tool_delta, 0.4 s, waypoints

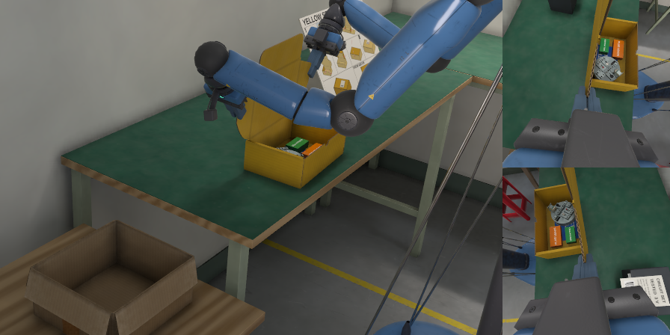R 217 687 1941, -37 77 -53, -85 -5 52, 2. L 21 686 1620, 30 76 57, 85 6 -52, 6. Base. Camera 870, 4 46 89, 100 -8 0

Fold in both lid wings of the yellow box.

R501472506473501513498 L500528505527502487494 B500500500
